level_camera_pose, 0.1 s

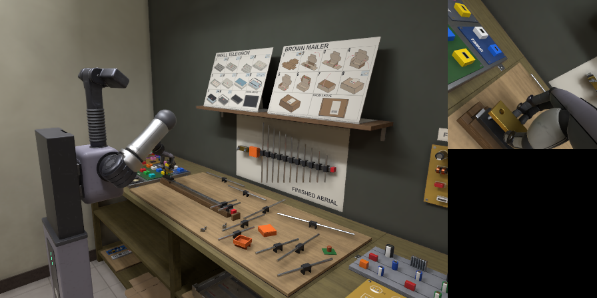R -300 471 1588, 1 100 0, 77 -1 63, 19, tips 13 22 104, 20 53 106, 5 54 105, -8 36 47. Base. Camera 572, 0 22 98, 100 0 0
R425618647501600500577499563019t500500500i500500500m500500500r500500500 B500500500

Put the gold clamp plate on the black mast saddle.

R425618647501600501577499564004t501515496i499492498m500493497
